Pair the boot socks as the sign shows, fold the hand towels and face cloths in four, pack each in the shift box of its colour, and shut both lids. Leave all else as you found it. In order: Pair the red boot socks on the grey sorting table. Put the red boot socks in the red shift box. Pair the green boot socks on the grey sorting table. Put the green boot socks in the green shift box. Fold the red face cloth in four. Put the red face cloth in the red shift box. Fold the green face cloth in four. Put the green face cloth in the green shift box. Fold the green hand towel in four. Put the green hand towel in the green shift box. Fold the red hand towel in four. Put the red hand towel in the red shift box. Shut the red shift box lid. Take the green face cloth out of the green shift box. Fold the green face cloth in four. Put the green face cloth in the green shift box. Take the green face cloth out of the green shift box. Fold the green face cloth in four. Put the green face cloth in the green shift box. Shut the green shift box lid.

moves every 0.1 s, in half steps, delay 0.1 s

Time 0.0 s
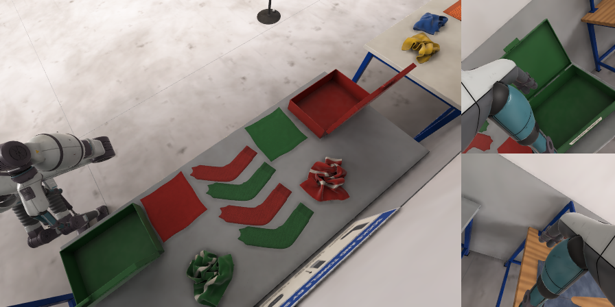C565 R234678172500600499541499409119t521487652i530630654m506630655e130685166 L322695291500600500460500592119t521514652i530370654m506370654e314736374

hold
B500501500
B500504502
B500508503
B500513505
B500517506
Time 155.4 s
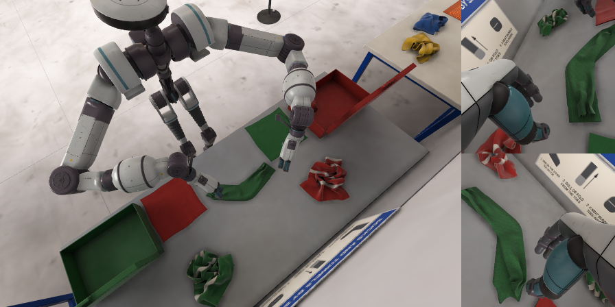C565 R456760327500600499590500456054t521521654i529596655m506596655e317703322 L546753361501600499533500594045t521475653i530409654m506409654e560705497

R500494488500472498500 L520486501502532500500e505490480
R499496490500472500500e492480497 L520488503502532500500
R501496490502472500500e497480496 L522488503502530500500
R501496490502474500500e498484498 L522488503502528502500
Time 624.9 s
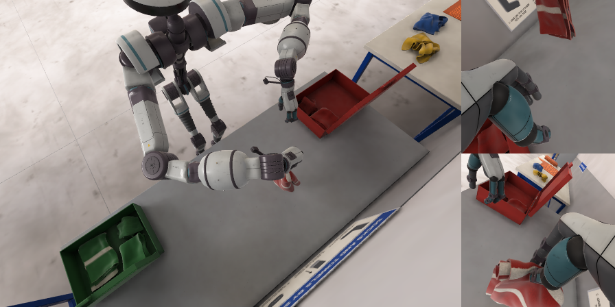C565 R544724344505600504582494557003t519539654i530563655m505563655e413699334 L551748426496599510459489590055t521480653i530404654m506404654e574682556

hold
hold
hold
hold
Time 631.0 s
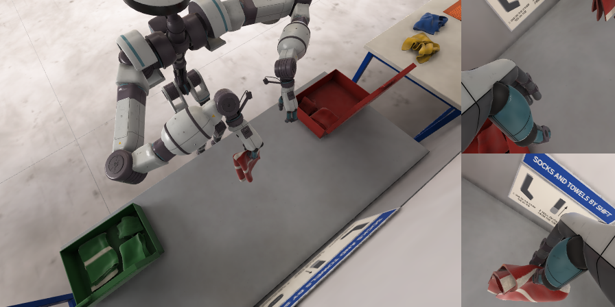C565 R504706353500600500559500419002t514539654i530560654m505565656e387683327 L551748426496599510459489590055t521480653i530404654m506404654e574682556

B500504500
B500506500
B499508500
B499510500
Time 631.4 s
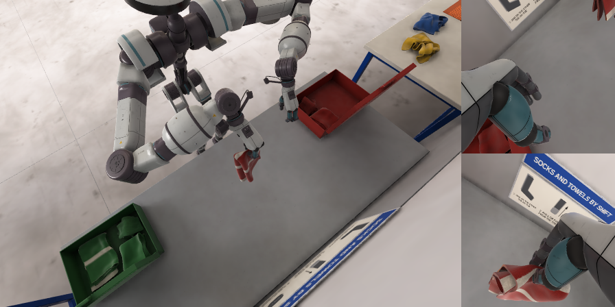C565 R506706355500600500559500419002t514539654i530560654m505565656e389683328 L553748428496599510459489590055t521480653i530404654m506404654e576682557

R500498502 B499512500
B499514500
B499516500
B499518500
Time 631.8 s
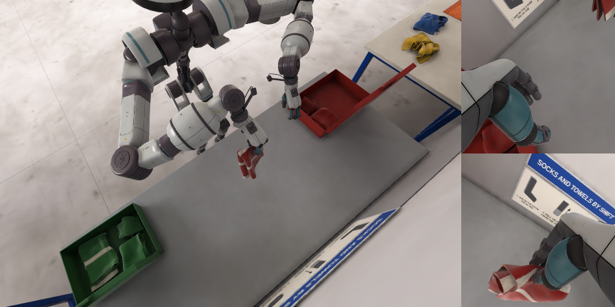C565 R510706359500600500559500419002t514539654i530560654m505565656e393683332 L557748431496599510459489590055t521480653i530404654m506404654e580682561

B499520500
B499522500
B498524500
B498525500
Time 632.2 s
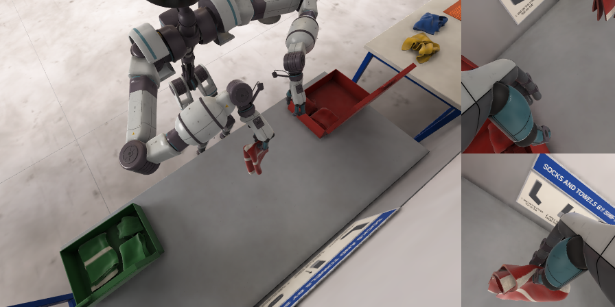C565 R517706365500600500559500420002t514539654i530560654m505565656e400683338 L565748437496599510459489590055t521480653i530404654m506404654e587682567

B498526501
B498528501
B498530500
B498532500
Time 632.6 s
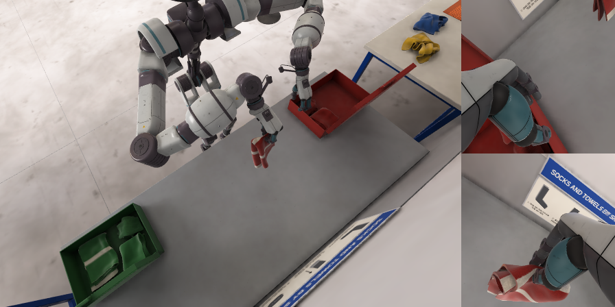C565 R527706373500600500559500420002t514539654i530560654m505565656e410683346 L574748446496599510459489590055t521480653i530404654m506404654e596682575

B498533500
B498534500
B498535500
B497536500
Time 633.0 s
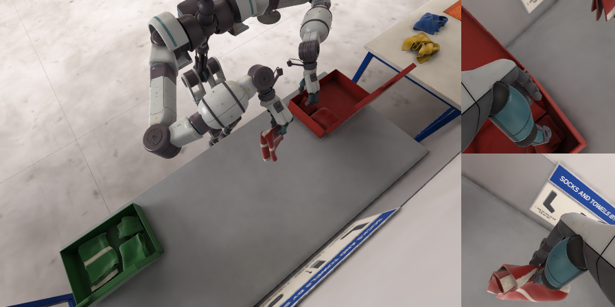C565 R538706382500600500559500420002t514539654i530560654m505565656e421683356 L585748455496599510458489590055t521480653i530404654m506404654e607682585

B497537500
B498538500
B498538501
B497539501
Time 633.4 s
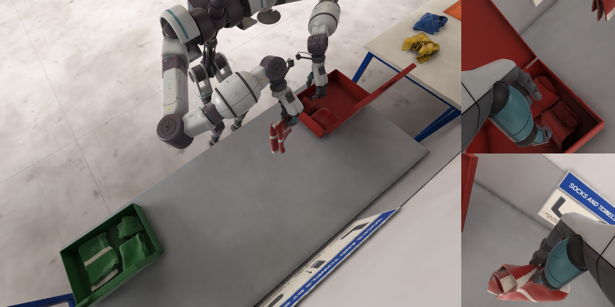C565 R550706393500600500560500420002t514539654i530560654m505565656e433683366 L597748466496599510458489590055t521480653i530404654m506404654e620682596

B497540500
B497541500
B497541500
B497541500
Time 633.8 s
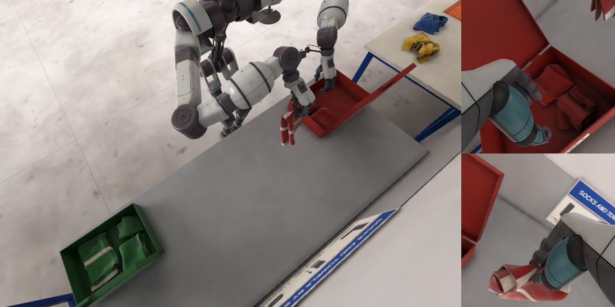C565 R563706405500600500560500420002t514539654i530560654m505565656e446683378 L610748478496599510458489590055t521480653i530404654m506404654e633682608

B498541500
B498541501
B497541501
B497541500
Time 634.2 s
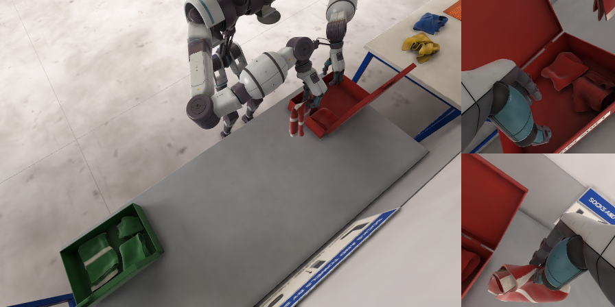C565 R577706416500600500560500420002t514539654i530560654m505565656e460683389 L624748489496599510458489590055t521480653i530404654m506404654e646682619

B497541500
B497540500
B497540500
B498539500
